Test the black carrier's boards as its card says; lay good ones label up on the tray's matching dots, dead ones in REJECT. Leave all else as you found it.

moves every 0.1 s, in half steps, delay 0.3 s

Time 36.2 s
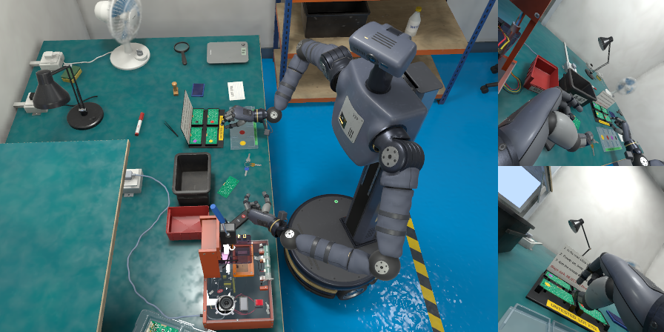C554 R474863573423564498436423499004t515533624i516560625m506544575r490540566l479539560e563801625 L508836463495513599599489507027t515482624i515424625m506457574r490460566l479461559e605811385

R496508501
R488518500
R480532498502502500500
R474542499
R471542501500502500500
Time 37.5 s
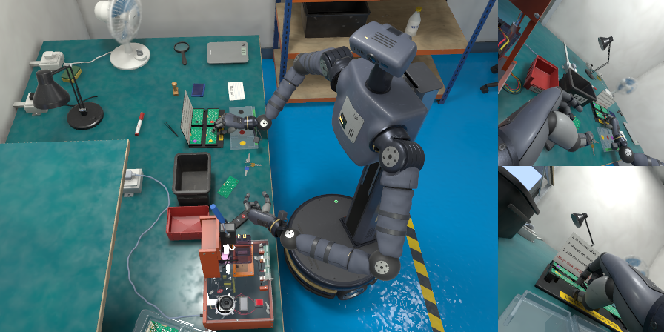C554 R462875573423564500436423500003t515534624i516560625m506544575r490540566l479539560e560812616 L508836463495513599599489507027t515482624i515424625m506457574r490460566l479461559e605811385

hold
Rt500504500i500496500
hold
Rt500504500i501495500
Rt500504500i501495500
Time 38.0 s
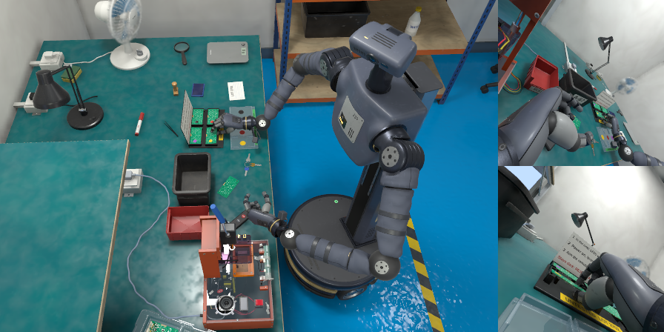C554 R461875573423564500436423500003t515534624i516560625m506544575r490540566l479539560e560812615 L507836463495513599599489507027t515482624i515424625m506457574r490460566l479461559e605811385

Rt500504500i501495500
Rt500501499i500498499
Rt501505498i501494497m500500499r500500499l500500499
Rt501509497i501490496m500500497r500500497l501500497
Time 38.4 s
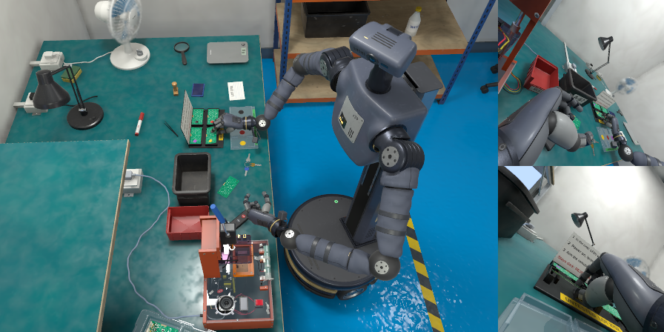C554 R461875573423564500436423500000t515538625i516555626m506544575r490540566l479539560e560812615 L507836463495513599599489507027t515482624i515424625m506457574r490460566l479461559e605811385

R500496500t501511497i502489496
R502484500m500500497r500500497l501501497
R502470500i502489496m500500497r500500497l501500497
R500456500i502488496m500500497r500500497e494468523
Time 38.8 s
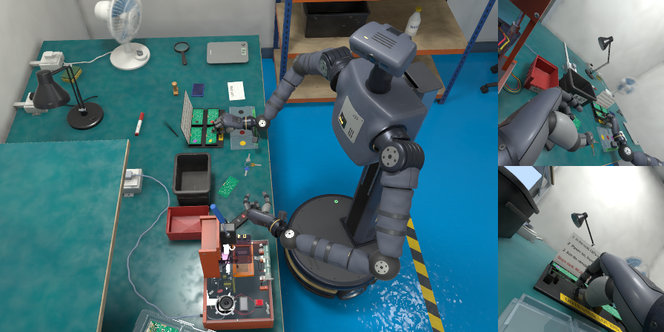C554 R461875573423564500436423500000t515540624i516554625m506544573r490540564l479539558e560812615 L507836463495513599599489507027t515482624i515424625m506457574r490460566l479461559e605811385

R506450491502500500500m500500497r500500497l500500498
R520452471505498505500
R538460448508496510500m500500497r500501497l500500498
R552472429510492514500
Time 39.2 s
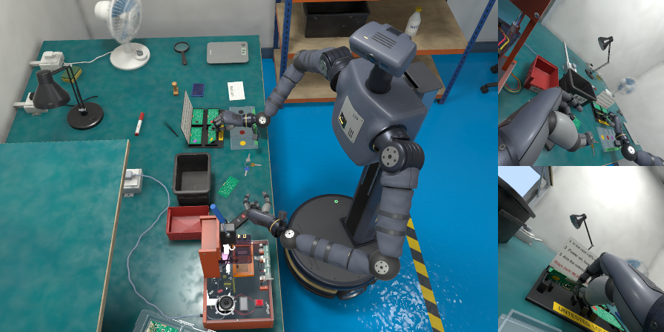C554 R461867573423564500436423500000t515541624i517553626m506544569r490540561l479539555e559807620 L507836463495513599599489507027t515482624i515424625m506457574r490460566l479461559e605811385

R561482416511492516500m500500497r500501498l500501498
R564484412511492516500
R564484412513492517500m500501497r499501499e517538473
R561484414513492517500e514538468
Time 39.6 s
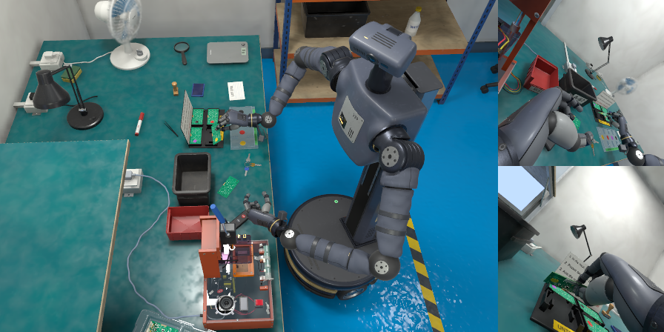C554 R470860561419558501442419492000t515541624i517553626m506544566r490541558l479539553e562810618 L507836463495513599599489507027t515482624i515424625m506457574r490460566l479461559e605811385

R559484414511492516500r500501499l500501499
R558484411511492516500
R556484409513490519500
R552484408513490519500r499501499
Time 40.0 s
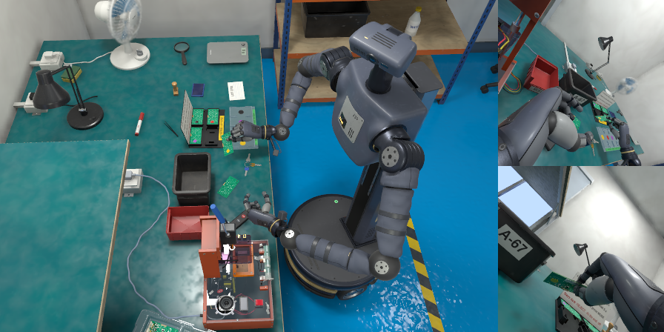C554 R483856543412548502453414482000t515541624i517553626m506545563r490541557l478541552e566818612 L507836463495513599599489507027t515482624i515424625m506457574r490460566l479461559e605811385

R548484407513490517500
R543482404513492517500
R541482404515492519500
R537482403515490519500
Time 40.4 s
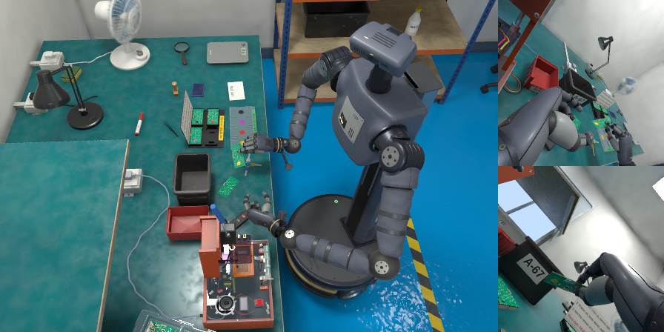C554 R493852526407538500464411472000t515541624i517553626m506545563r490542556l478541551e569825604 L507836463495513599599489507027t515482624i515424625m506457574r490460566l479461559e605811385

R533482402515490519500
R531482400513490517500
R531482402513490517500
R528482408513490517500t502509497
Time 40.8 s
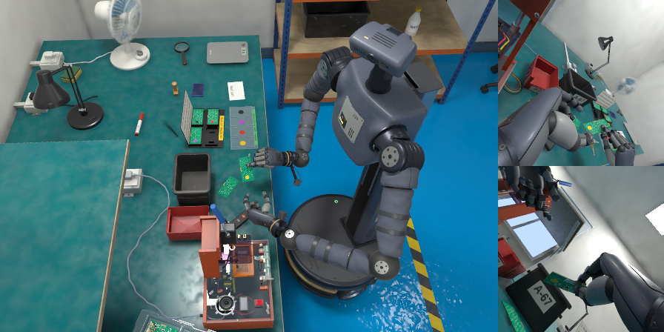C554 R503847502403523497480411459000t515541624i517553626m506545563r489543556l478542551e571835588 L507836463495513599599489507027t515482624i515424625m506457574r490460566l479461559e605811385

R526486419511492516500
R517490442508494512500
R511494465505496505500
hold
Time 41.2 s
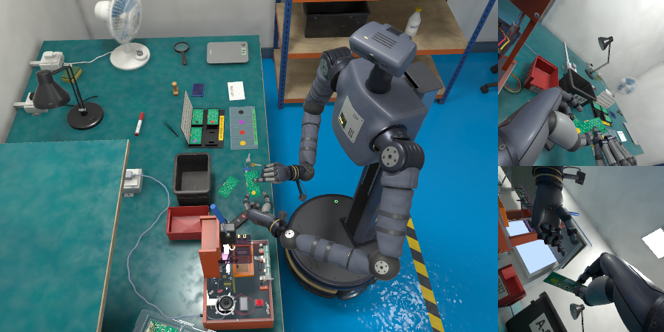C554 R509843482401511493494414450000t516541624i517553626m506545563r489543556l478542551e570839574 L507836463495513599599489507027t515482624i515424625m506457574r490460566l479461559e605811385

R502498498500498500500
hold
R500500500
L500502502502500500500
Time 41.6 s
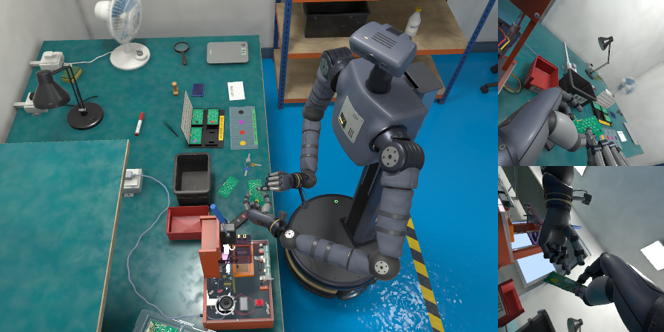C554 R511842475401507491498415447000t516541624i517553626m506545563r489543556l478542551e569840571 L507836463495513599599489507027t515482624i515424625m506457574r490460566l479461559e605811385

L499508504506500499500
L500518508511500498500e507532526
L501530515517502497500e512552545
L501536516521502496500e513558558
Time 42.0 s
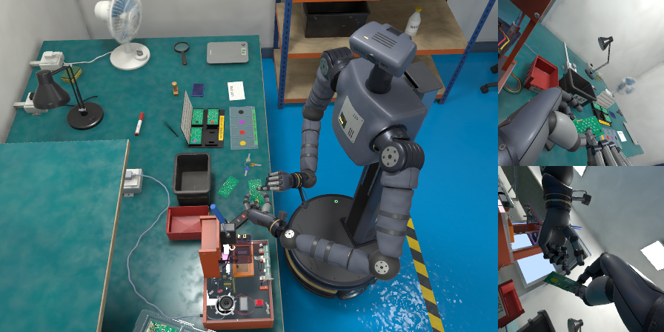C554 R511842475401507491499415447000t516541624i517553626m506545563r489543556l478542551e569840571 L507837464495512599599489507027t515482624i515424625m506457574r490460566l479461559e605812386

L501532516519500498500e510548553
L499526514513500498500e507532538
L500518510e502518521
L501510506e500508508
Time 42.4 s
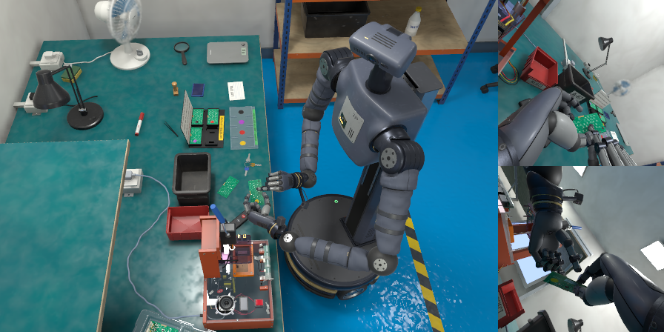C554 R511842475401507491499415447000t516541624i517553626m506545563r489543556l478542551e569840571 L508842466496500600599486504027t515482624i515424625m506457574r490460566l479461559e607823396

Le502502502
hold
hold
hold
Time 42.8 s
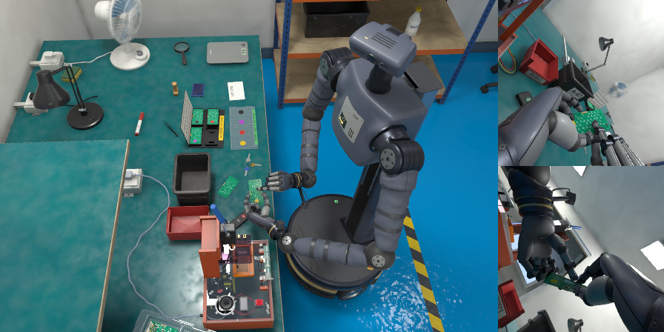C554 R511842475401507491499415447000t516541624i518553626m506545563r489543556l478542551e569840571 L508846468496496600599485504027t515482624i515424625m506457574r490460566l479461559e607826399

Rt503509497 Lt500493500i500506500
Lt500488500i500512500
Lt499500500i500512500
Lt500498499i501502499
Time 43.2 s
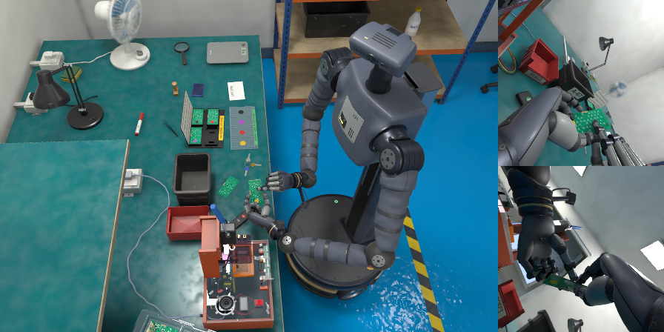C554 R511842475401507491499415447000t516541624i518553626m506545563r489543556l478542551e569840571 L508846468496496600599485504026t515482624i515424625m506457574r490460566l479461559e608826399

Lt500491497i501508497m500500498r500500498l500500498
Lt501484496i502512496m500500497r500500497
Lt501489498i501509498m500500497l501500497
Lt500489498i501510498m500500497r500500497
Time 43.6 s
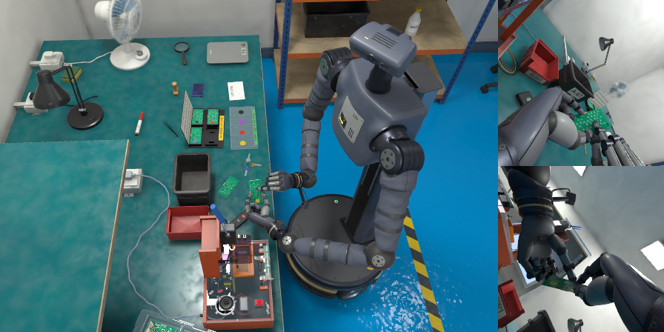C554 R511842475401507491499415447000t516541624i518553626m506545563r489543556l478542551e569840571 L508845468496496600599485504018t515477624i515431625m506457574r490460566l479461559e607825399

Lt500488498i501511498m500500497r500500497l501499497
Lm500500497r500500497
Lt501487497i502512497m500500497r500500497l500500498
Rt502505498i500493497 Li502513497m500500497r500500497l500500498
Rt500501500i500499500 Lt501486497m500500497l500500498
